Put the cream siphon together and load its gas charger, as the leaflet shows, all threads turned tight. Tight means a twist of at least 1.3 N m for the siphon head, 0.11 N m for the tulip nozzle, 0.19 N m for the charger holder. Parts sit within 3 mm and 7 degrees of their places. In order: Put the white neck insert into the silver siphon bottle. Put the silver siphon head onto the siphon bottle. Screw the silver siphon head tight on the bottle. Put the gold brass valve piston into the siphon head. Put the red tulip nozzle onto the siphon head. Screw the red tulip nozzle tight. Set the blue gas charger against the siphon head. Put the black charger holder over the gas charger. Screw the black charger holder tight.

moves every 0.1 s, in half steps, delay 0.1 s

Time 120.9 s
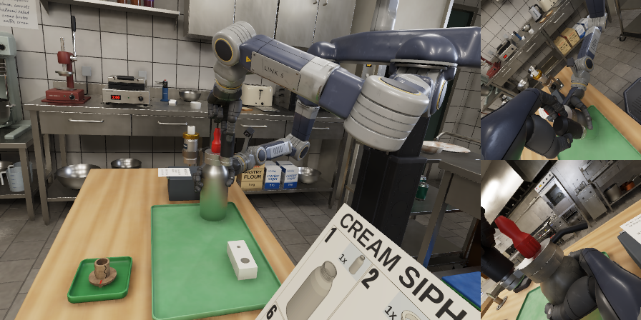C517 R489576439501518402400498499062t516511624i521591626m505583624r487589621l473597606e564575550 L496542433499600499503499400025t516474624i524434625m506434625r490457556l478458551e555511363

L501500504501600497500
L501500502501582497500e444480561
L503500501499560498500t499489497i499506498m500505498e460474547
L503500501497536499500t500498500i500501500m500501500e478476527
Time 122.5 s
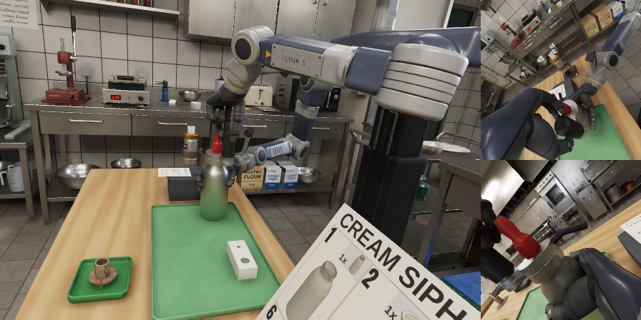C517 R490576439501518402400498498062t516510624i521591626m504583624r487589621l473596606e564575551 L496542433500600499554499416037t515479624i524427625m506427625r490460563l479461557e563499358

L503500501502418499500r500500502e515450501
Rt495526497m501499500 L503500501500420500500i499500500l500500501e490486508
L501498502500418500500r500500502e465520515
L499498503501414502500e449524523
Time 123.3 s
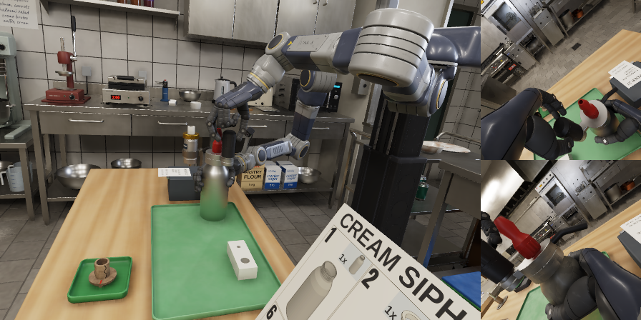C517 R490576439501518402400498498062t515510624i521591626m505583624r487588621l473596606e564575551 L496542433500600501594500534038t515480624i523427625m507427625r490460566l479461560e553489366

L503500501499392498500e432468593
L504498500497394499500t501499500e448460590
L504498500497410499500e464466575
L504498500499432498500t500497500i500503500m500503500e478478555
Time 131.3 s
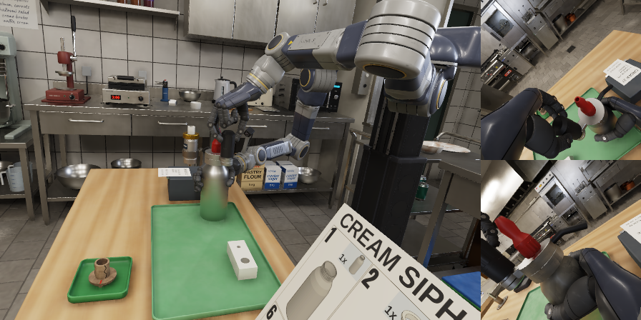C517 R490576439501518402400498499063t516510624i521592626m505584625r487588621l473596607e564575550 L496542433501600499600499507025t516474624i523434625m506433625r490458556l478458551e555486366

L500498500503588501500
L500498500501586502500
L498498501503584501500
L498496501502586499500
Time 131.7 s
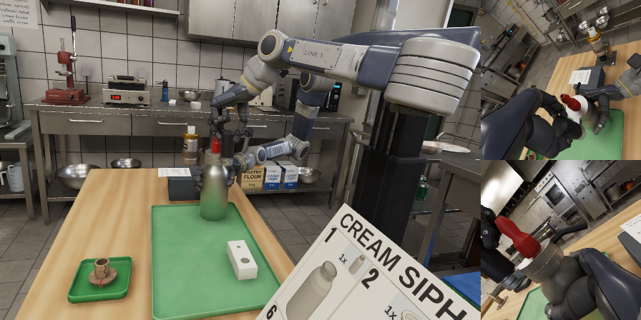C517 R490576439501518402400498499063t516510624i521592626m505584625r487588621l473596607e564575550 L496542433500600499583499444025t516474624i524434625m506433624r490457556l478458551e565498357

L501498502500594500500t499479493m500509497e468576518
L501498502502600499500
L501498502502604499500
L501498504502606499500e428500554
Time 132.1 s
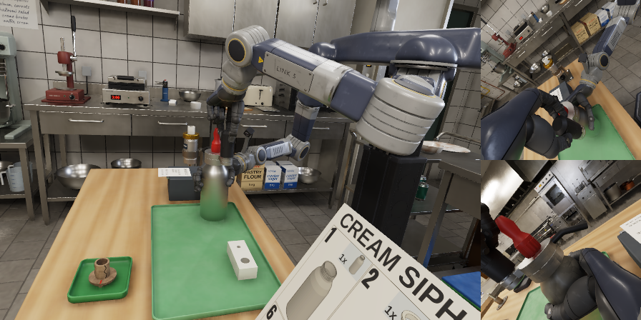C517 R489576439501518402400498499063t516510624i521592626m505584625r487588621l473596607e564575550 L496542433500600499526499403025t516473624i524434625m506432625r490457556l478458551e559512360

L503498503499608498500e425476562
L503498503499602498500
L501498504502586499500
L503498503502566499500t499485496i499507498m500507498e460476547
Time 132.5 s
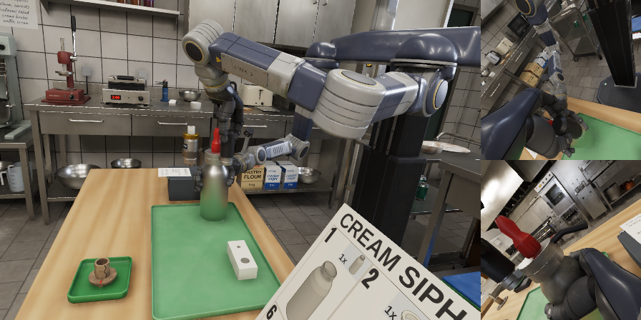C517 R489576439501518402400498499063t516510624i521592626m505584625r487588621l473596607e564575550 L496542433500600500452500412025t515473624i524434625m506432625r490457556l478458551e545510372

Rt495526497l501490503 L503498501499540498500t500496499i500502499m500502499e478464527
L503498501497518499500t500501500i500499500m500499500
L503498501498502501500t500502500i500498500m500498500e496488501
L503498501500488500500t499503500i500497500m500497500e509486490
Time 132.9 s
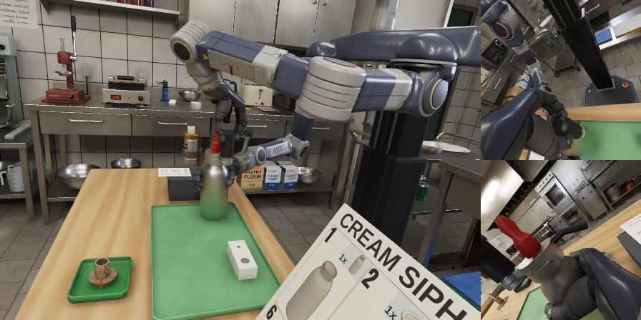C517 R490576439501518402400498499062t516510624i521592626m505584625r487588621l473596606e564575551 L496542433500600500431500427029t516476624i524433625m506431625r490457556l478458551e539505379

L503500501500466500500i500497500m500496500
L502500499500444500500t500502500m500498500
L502500499500420500500i500498500m500499500r500501502l500501501
L502498499500404500500t500501500r500502504l500502503
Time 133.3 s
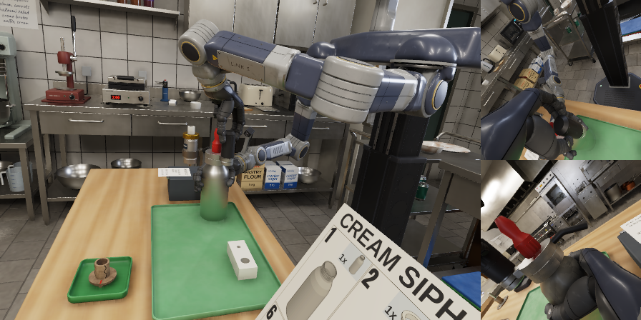C517 R490576439501518402400498498062t516510624i521592626m505584625r487588621l473596606e564575551 L496543433500600499458499409035t515478624i524429625m506428625r490457556l478458551e543505374

L502498499501396502500t500501500i500498500m500499500r500503505l501502506e573500439
L503498501501394502500r500501505l500501504
L503500501503398501500r500500504l500500502e564466459
L501500502503404501500r500499503l500500502
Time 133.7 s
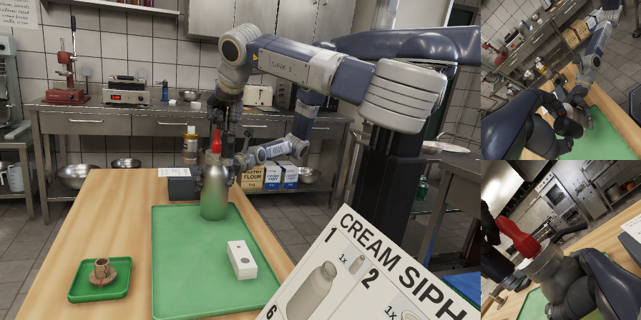C517 R490576439501518402400498499062t516510624i521592626m505584625r487588621l473596606e563574551 L496542433501600499534499406037t515479624i524427625m506427625r490459562l478460556e558504361

L501498502501410502500r500500502e536428489
L501498502500418500500r500500502
L503500501500420500500l501500501e498464507
L501500502500418500500r500501501e474512510
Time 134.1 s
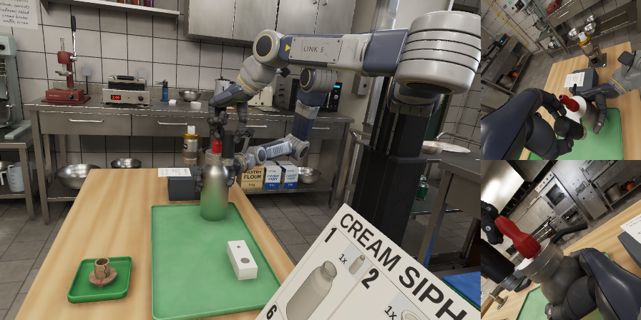C517 R490576439501518402400498498062t516510624i521592626m505584625r487588621l473596606e564575551 L496542433501600499584499447037t515479624i524427625m506427625r490459565l478460558e567490357

L501500502501416502500r500501501e456514520
L500498500500410500500l500501501
L500498500500402500500
L501500502500398500500e425462573
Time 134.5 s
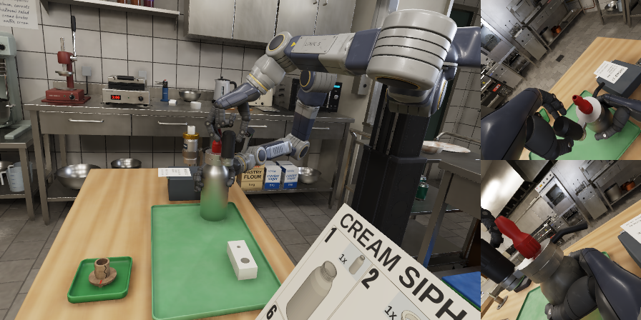C517 R490576439501518402400498498062t516510624i521592626m505584625r487588621l473596606e564575551 L496542433500600500600500509037t515479624i524427625m506427625r490460566l479461559e559490362

L501500502500394500500
L502498499497392499500e424490588
L504500499497394497500e438480591
L504500500499406498500e459470579
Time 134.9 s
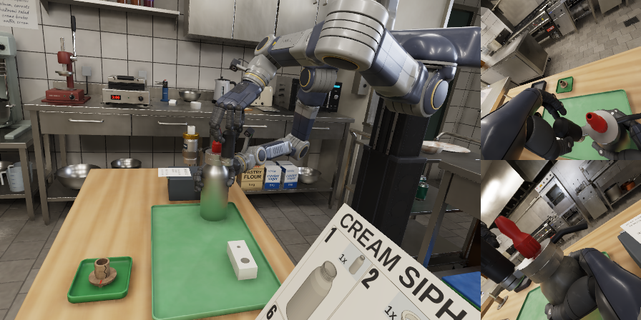C517 R490576439501518402400498498062t516510624i521592626m505584625r487588621l473596606e564575551 L496542433499600501563500577037t515479624i524427625m506427625r490460566l478461560e543484379

L504498500499424498500e474472563
L504498500499448498500t500496500i500504500m500504500
L502498499499472498500
L504500499499488498500t500496500m500504500
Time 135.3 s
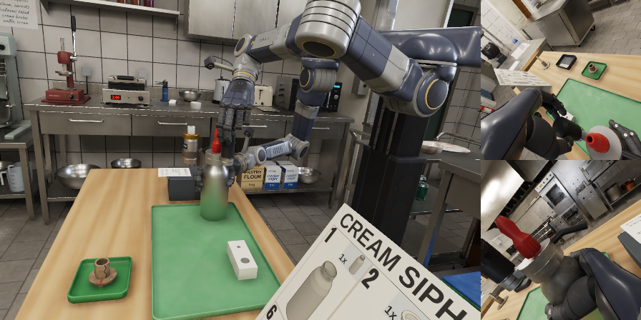C517 R490576439501518402400498498062t516510624i521592626m505584625r487588621l473596606e564575551 L496542433500600500519500598033t515478624i524429625m506429625r490460566l478461560e536479392

Lt500501500i500503500m500504500e500496504
Lt500501500i500501500m500501500
Lt501491498i499502500m500503499r500500499l501500499
Lt502481496i499506499m500506498r500500497l501500497
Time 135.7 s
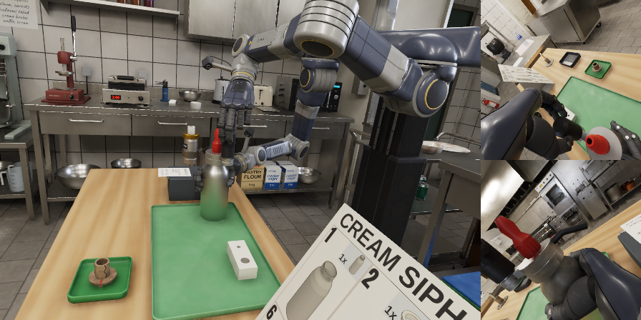C517 R490576439501518402400498498062t516510624i521592626m505584625r487588621l473596606e564575550 L496542433500600500515500599030t515478624i524432625m506432625r490460566l478461560e536479393

Lt501486497i499504499m500504498
Lt501486497i499506499m500507498r500500497l501500497
Rt494526497m501499500 L502498499500504500500t501483496i499507498m500509497r500500497l501499497
L502498499500508500500t502480495i499509498m500510497r500500497
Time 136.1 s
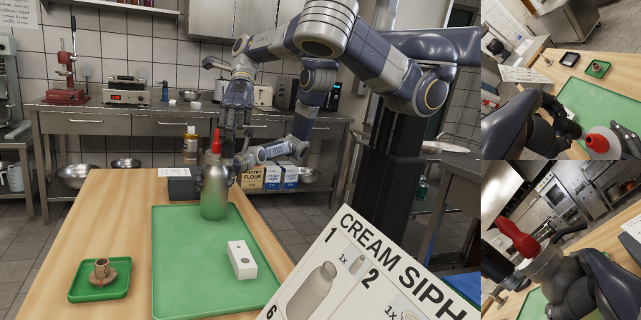C517 R490576439501518402400498498062t516510624i521592626m505584625r487588621l473596607e564575550 L496542433500600500516500599026t515474624i523433625m506433625r490460562l479461556e536479393

L502500499501522502500r500500497l500500498
L502500499501544502500t501480494m500510497r500500497l500500498
L502500499500568500500e532482458
L499500498500590500500t500479493i499509497r500499498l500499498
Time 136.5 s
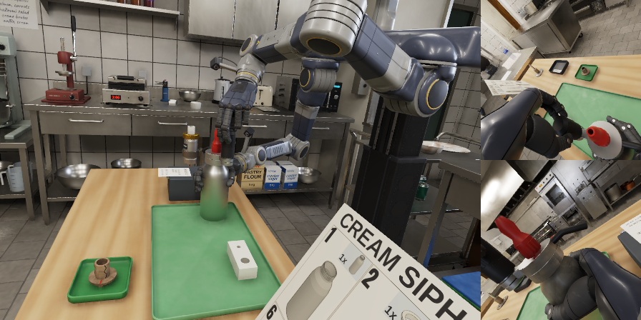C517 R490576439501518402400498498062t516510624i521592626m505584625r487588621l473596607e564575550 L496542433500600500540500592025t516474624i524434625m506433625r491460559l479460553e538478390

L500500500500602500500e552518417
L500500500500606500500
L500500500500604500500r499499499l500499499
L503500501502602499500
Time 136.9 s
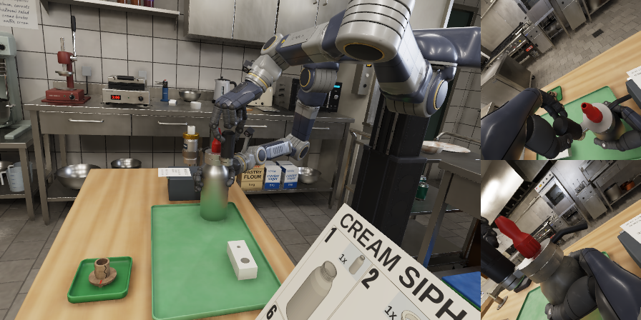C517 R490576439501518402400498499062t516510624i521592626m505584625r487588621l473596607e564575550 L496542433501600499592500538025t516474624i524434625m506434625r491460557l479460551e549480374

L501500502503598501500e569548434
L501500502503592501500t500478494m500511496r500498499l500499500
L500500500503586501500
L498500501503584501500
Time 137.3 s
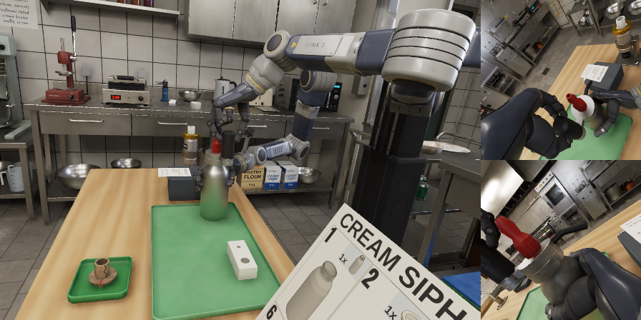C517 R490576439501518402400498499062t515510624i521592626m505584625r487588621l473596607e564575550 L496542433501600499595499468025t516474624i524434625m506434625r490458556l478458551e563490360

L499500503502584499500
L499500503500588500500t499480494i499508498m499509496e477578508
L501500502500596500500t499481495m499509497
L501500502501600497500t499483495i499507498
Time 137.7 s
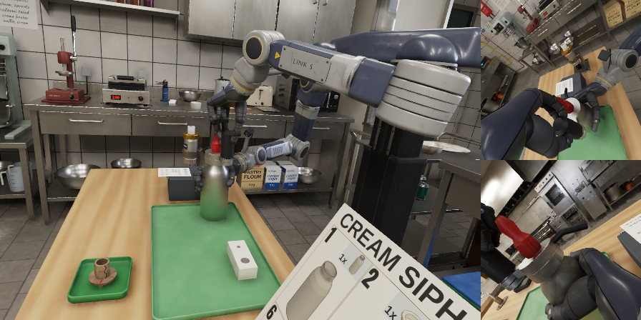C517 R490576439501518402400498499062t516510624i521592626m505584625r487588621l473596607e564575550 L496542433500600499555499417025t516474624i524434625m506434625r490457556l478458551e564504357

L501500502501604497500m500508497
L501500504501608497500e429504556
L503500503501608497500e427482563
L503500503499598498500t499481494i499508498m500509496
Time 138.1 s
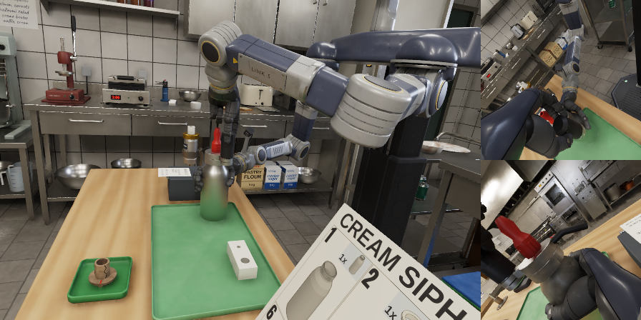C517 R490576439501518402400498499062t516510624i521592626m505584625r487588621l473596607e564575550 L496542433499600500480500402025t516474624i524434625m506433625r490457556l478458551e551511366

L503500503499580498500m500510496e444482561
Rt495526497l503490503 L503500503499556498500t499489497i499505499m500506498e461472544
L503500501499532498500t500499500i500501500m500501500
Lt500501500i500499500m500499500e491482510
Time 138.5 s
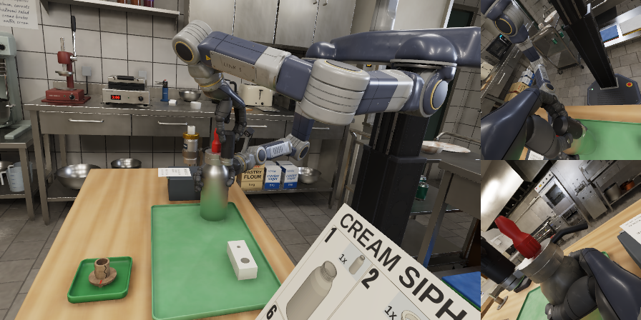C517 R490576439501518402400498499062t516510624i521592626m505584625r487588621l473596606e564575550 L496543433500600500434500425026t516474624i524433625m506433625r490457556l478458551e540506378

L503500501500500500500t500502500i500497500m500497500
L502500499500482500500t499503500i500496500m500496500e510488488
L502500499500460500500t499503500m500496500
Rt496526497i500493501m499499500l502491503 L503498501500436500500i500498500
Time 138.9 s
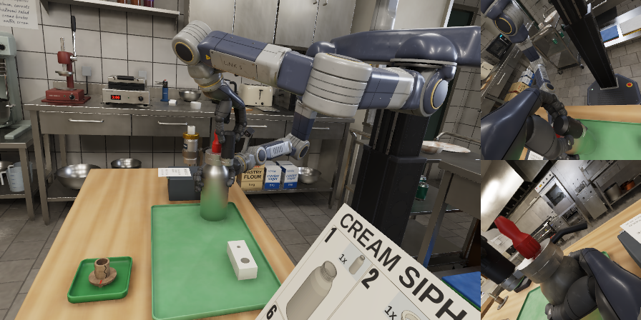C517 R490576439501518402400498498062t516510624i521591626m505584625r487588621l473596606e564575551 L496543433500600500439500421033t516478624i524430625m506429625r490457556l478458551e540503377

L503498501500414500500m500498500r500501502l500501501
Rl501490504 L502500499500400500500i499499500r500502506l501502505
L502498499501394502500i499499500r500501505l500502504e577492437
L501498502503396501500l501502504
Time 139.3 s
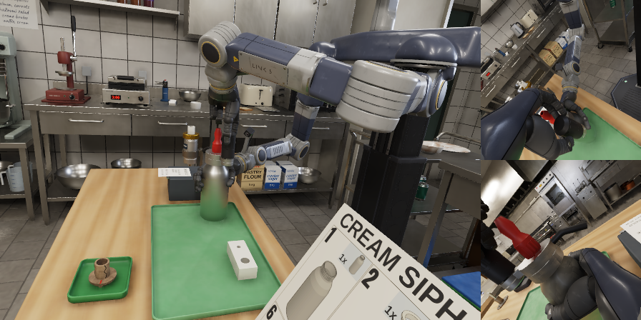C517 R490576439501518402400498498062t515510624i521592626m505584625r487588621l473595607e564575550 L496543433500600499501499400037t516479624i524428625m506427625r490459560l478460554e552506365

L501498502503402501500i500499500r500500502l501502503e560456465
Rl502492503 L499500503501408502500r500500502
L501500502500414500500r500500502l500500502
L503500501502420499500t499500500r500500502e514444503
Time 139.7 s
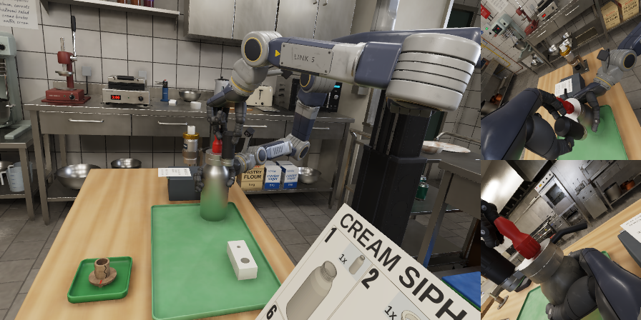C517 R490576439501518402400498498062t515511624i522592626m505584625r487589621l473596606e564575551 L496543433500600499567499426037t516479624i524427625m506427625r490459563l479462557e565496357

L503500501502420499500e492484507
L501500502500418500500r500501501l500499501e466524513
L498498501500414500500r500501501e449526523
L500498500500406500500
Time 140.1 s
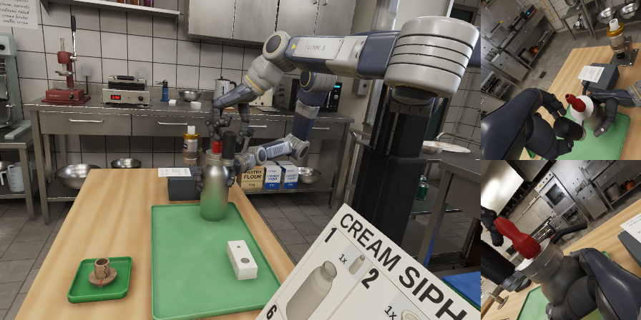C517 R490576439501518402400498498062t515511624i522592626m505584625r487589621l473597606e564575551 L496543433501600500598500478038t515480624i524427625m506427625r490459565l478461559e564492359

Rt498525498i499492501l500490503 L501498502498398501500r500500501
L501498502498394501500
L500500500497392499500e419478587
L502500499499392498500e434464593
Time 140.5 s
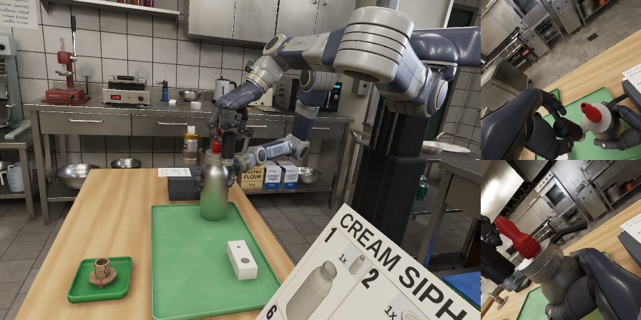C517 R490576439501518402400498498063t515510624i521592626m505584625r487589621l473597606e564575550 L496543433500600501586500552038t515480624i524427625m506427625r490460566l478461559e549488370

Rt498527497l501489504 L504500500497396499500e450450591
L504498500497412499500e466462575
L504496500499430498500t500497500i500502500m500503500e479470559
L504498499499456498500t500495500i500504500m500504500
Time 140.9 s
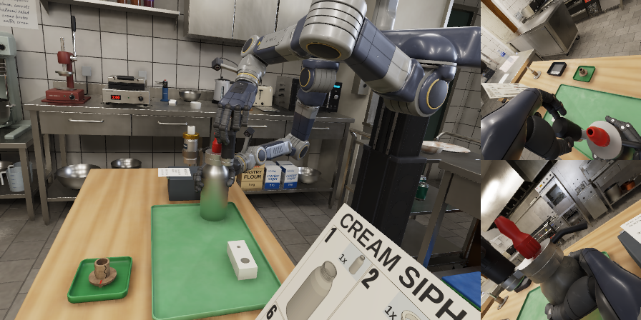C517 R490576439501518402400498498062t516510624i521592626m505583625r487589621l473595607e564575551 L496543433500600500531500595037t515480624i524427625m506427625r490460566l478461559e538480388

L502498499500478500500t500495500m500504500
Lt501500500i500504500m500504500
Lt501501500i500504500m500503500
Lt501490498m500503499r500500499
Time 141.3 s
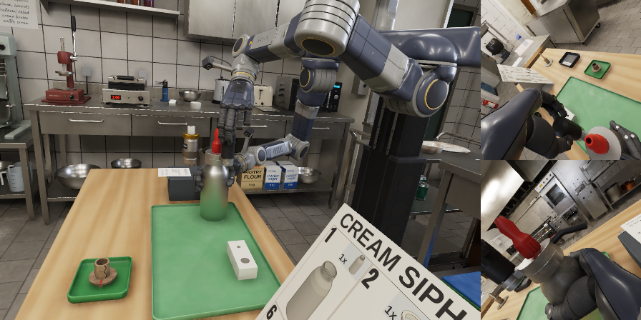C517 R490576439501518402400498498062t516510624i521592626m505584625r487589621l473595607e564575550 L496542433500600500516500599030t515477625i524432625m506432625r490460566l478461559e536479393

Lt502481495i499505498m500506497r500500497l501500497
Lt501485497i499503499m500504498
Lt501484496i499505499m500507498r500500497
Lt502481495i499507498m500509497r500500497l500500498
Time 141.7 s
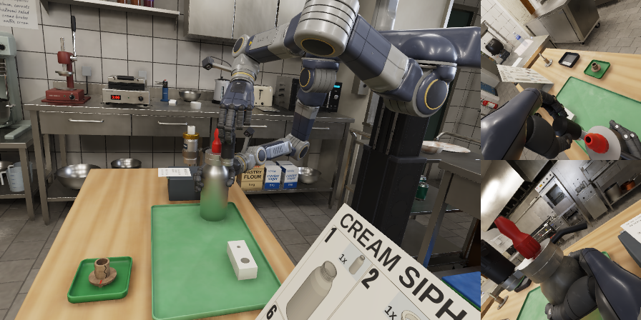C517 R490576439501518402400498498062t516510624i521592626m505584625r487589621l473595607e564575550 L496543433500600500516500599027t515474624i523433625m506432625r490460563l479461557e536479393

L502500499500504500500t502480495i499508498l500500498
L502500499500510500500t502479494i499509498m500511497r500500497l500499498e505492496
L502498499500528500500t502480494i499508498l501499498e512486487
L502500499500550500500t501481495m500510497r500499497l500499498
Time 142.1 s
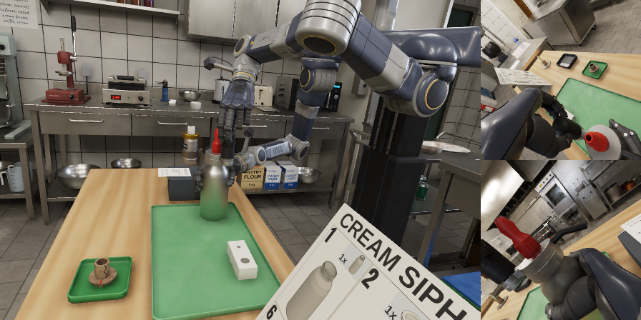C517 R490576439501518402400498498062t516510624i521592626m505584625r487589621l473595607e564575550 L496543433500600500522500597025t515474624i523434625m506433625r490460560l479460554e537478393

L502500499500576500500l500499498
L501500497500596500500t500483495i499507498m499508497l500499498e542516425
L502500499500604500500t500481495m499509497r499499499
L500500500500604500500t500480494
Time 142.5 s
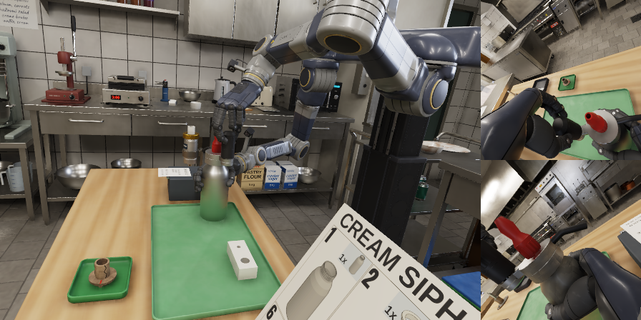C517 R490576439501518402400498498062t516510624i521592626m505584625r487589621l473595607e564575550 L496543433501600500574500567026t515474624i523434625m506433625r490459557l479458552e543478382

L500500500500604500500i499508498r500499499l500500499e569556410
L500500500503602501500i499507498r500499499
L500500500503596501500t500481495
L500500500501590502500
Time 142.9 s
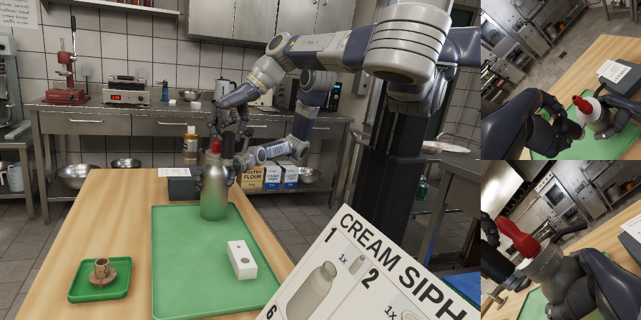C517 R490576439501518402400498499062t516511624i521592626m505584625r487589621l473595607e564575550 L496543433501600500600499496025t516474624i523434625m505433625r490458556l478458551e557488364

L501500502501586502500e535552472
L499500503502584499500
L498500501502584499500
Rt496525497i499492501m501499500l501491503 L498500501502590499500t499482495r500499500e478582510
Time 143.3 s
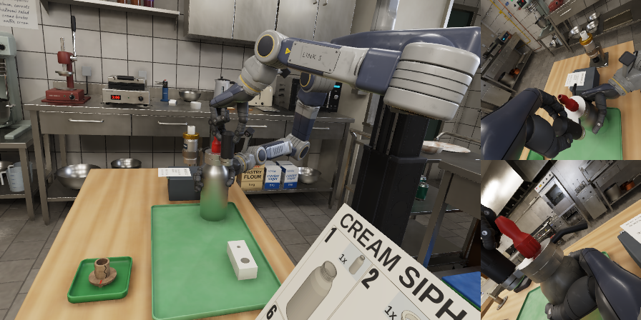C517 R490576439501518402400498499062t516511624i521592626m505584625r487589621l473595607e564575550 L496543433500600499577499436025t516474624i523434625m505433625r490458556l478458551e565499357

L501500502502598499500
L501500502502602499500
L501500502500606500500t498483495
L501500504499608498500e426490559
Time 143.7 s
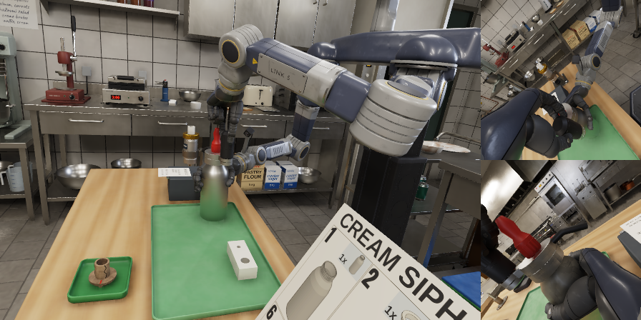C517 R489576439501518402400498499062t516511624i521592626m505584625r487589621l473596607e564575550 L496543433499600500515500401025t516474624i523434625m505433625r490457556l478458551e557513362

L501502504499606498500e424472566
L501500504501592497500
L503500503501574497500t498484496i500506499m501508497e452478554
L503500501499550498500t499493499i500503500m500504499e469472537
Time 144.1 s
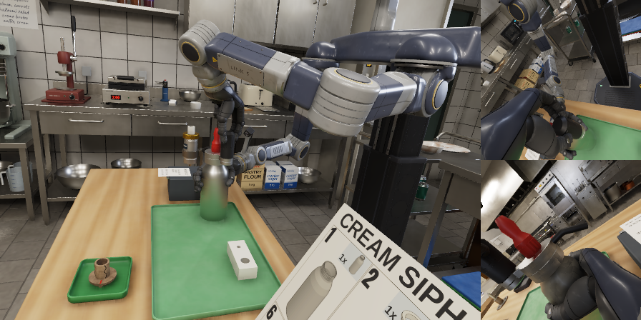C517 R490576439501518402400498499062t516511624i521592626m505584625r487589621l473596607e564575550 L496543433500600500445500416025t516474624i523434625m505433625r490457556l478458551e543510374

L501500502499526498500t500501500i499500500m499500500
Lt500502500i499498500m499498500e493486509
L503500501500496500500t500502500i500497500m500497500e503484497
L503500501498476501500t500503500i500496500m500496500e518492479
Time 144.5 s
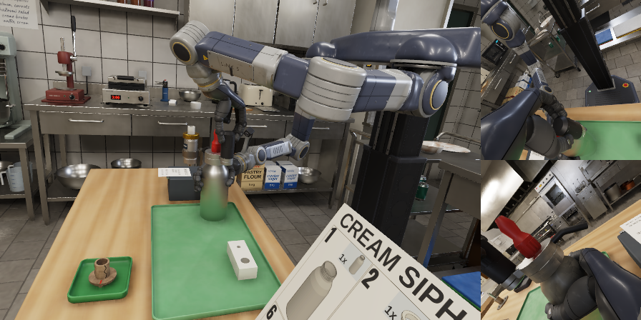C517 R490576439501518402400498498062t516511624i521592626m505584625r487589621l473596607e564575550 L496543433500600500432500427030t516476625i523432625m505431625r490457556l478458551e539505379

L503500501500454500500
L503500501500428500500t500503500m500498500e546506447
L502500499500408500500t499502500m501499500r500500503l500501501
L502498499501398502500t499501500i500499500m501499500r500503506l500502505
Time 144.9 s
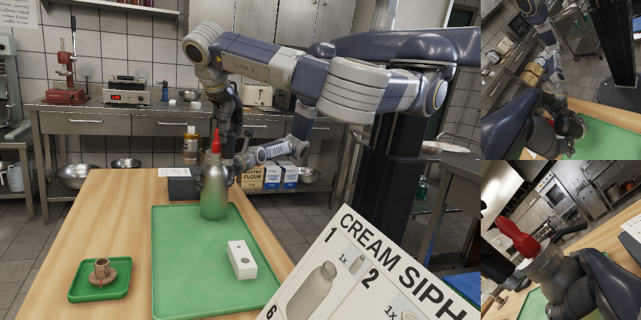C517 R490576439501518402400498498062t516511624i521592626m505584625r487589621l473596607e564575551 L496543433500600499468499405036t516479625i523428625m505428625r490457556l478458551e545505371

L503498501501394502500r500501504l500501504
L501498502503398501500i501499500r500502504l501501506e568476453
L501498502503404501500r500502503
L501498502500408500500r500501503l501501503
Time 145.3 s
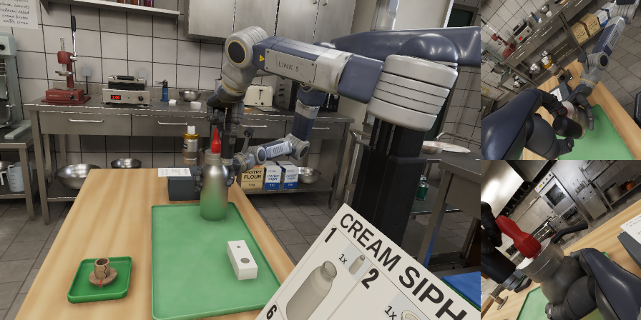C517 R490576439501518402400498498062t516511624i521592626m505584625r487589621l473596607e564575551 L496543433500600500543500410037t515480625i524427625m506428625r490460562l479461557e561503359

L501500502500416500500r500500502e526426497
L501500502500420500500l500500501e508442505
L503500501500420500500r500500502e486488509
L501498502501416502500e463518516
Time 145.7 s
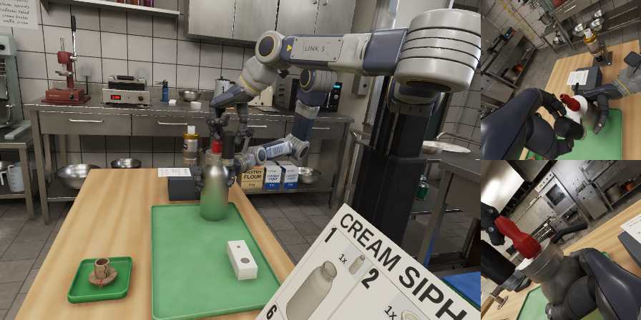C517 R490576439501518402400498498062t515511624i521592626m505584625r487589621l473596607e564575551 L496543433501600499588499453038t515480625i524427625m506427625r490460565l479461559e567490358

L500498500501412502500
L500500500500406500500
L500500500500400500500
L501498502500396500500e421470580
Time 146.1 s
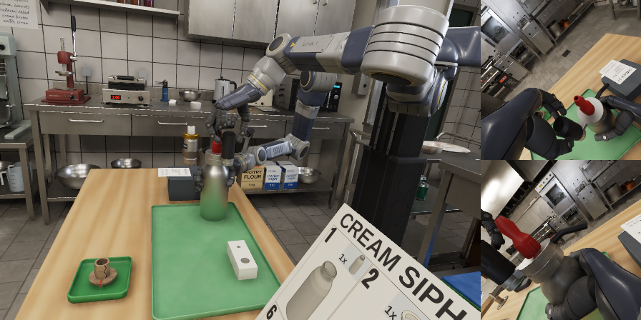C517 R490576439501518402400498498062t515511624i521592626m505584625r487589621l473596607e564575551 L496543433500600500598500519038t515480625i524427625m506427625r490460566l479461559e557488364

L500498500499394498500
L502500499497394499500e432482591
L504500500497398497500e449470587
Rt497525498m499499500l502490503 L504498500499414498500e468464574
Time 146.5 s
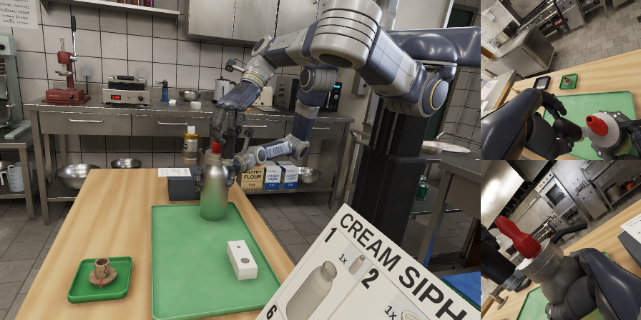C517 R490576439501518402400498498062t516511624i521592626m505584625r487589621l473596607e564575550 L496543433499600500556500583038t515480625i524427625m506427625r490460566l479461559e541484381

L504498500499434498500t500494500i500505500m500505500
L504498500499460498500e487496528
L504500499499482498500t500495500i500505500m500505500
L502500499500494500500t500497499i499501500m500501499
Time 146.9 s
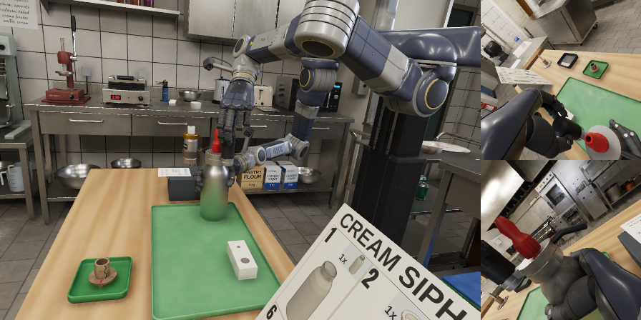C517 R490576439501518402400498498063t516509624i521591626m505583625r487589621l473596606e564575551 L496543433500600500517500599030t515476625i524432625m506431625r490460566l479461559e536479392

L502500499t501485496i499505498m500505497r500499498l500500498
Lt502476492i499509497m500510496r500500497l501500497
Lt503474492i499510497m500512496r500500497
Lt503472490i498512497m499513495r500500497l501499497
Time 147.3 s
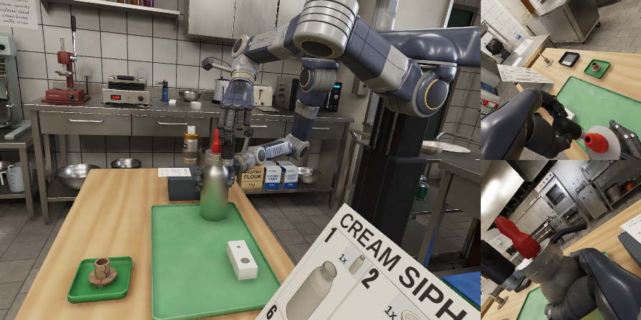C517 R490576439501518402400498498063t516510624i521591626m505583625r487589621l473596606e564575550 L496543433500600500516500599026t515473624i524434624m506432624r490460564l479461557e536479393

L502498499500504500500r500500497
L502498499500514500500t503471490i498513496m500514495r500500497l500500498
L504498499500534500500t503473491r500500497l500500498
L503500497500556500500t502478493i499510497m500511496l500500498
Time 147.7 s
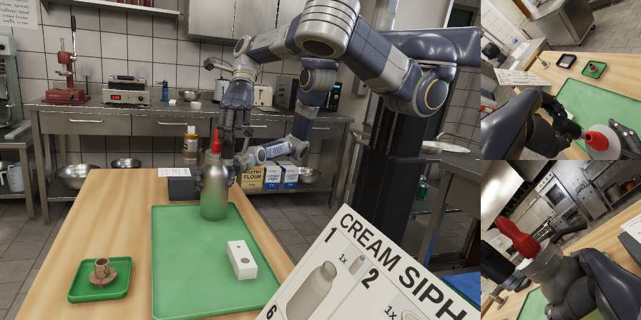C517 R490576439501518402400498498063t516510624i521591626m505583625r487589621l473596606e564575550 L496543433500600500524500597025t515473624i523434625m506433624r491460560l479460554e536479392

L501500497500580500500t501483495i499507498m500507498r500499497l500499498e538486447
L502500499500598500500
L502500499500604500500m500508498l500499499e557528411
L500500500500606500500r499499499l500499499
